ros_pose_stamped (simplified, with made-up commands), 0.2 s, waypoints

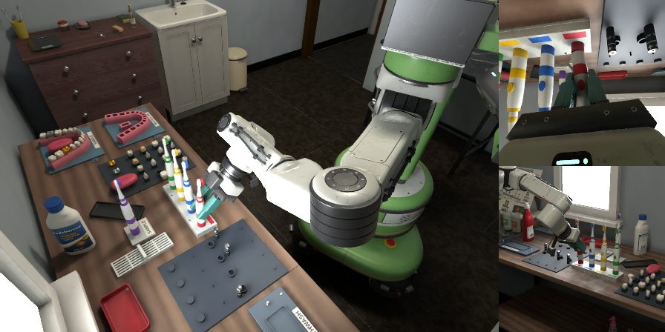R 670 -337 83, 63 -32 -70, 35 93 -11, 24. Camera 1027 38 711, -61 -39 -68, -55 84 1
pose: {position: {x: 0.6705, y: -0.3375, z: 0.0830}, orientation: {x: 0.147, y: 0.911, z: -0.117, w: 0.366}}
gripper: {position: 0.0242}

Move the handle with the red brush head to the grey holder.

pose: {position: {x: 0.6720, y: -0.3310, z: 0.0810}, orientation: {x: 0.133, y: 0.911, z: -0.151, w: 0.359}}
gripper: {position: 0.0000}
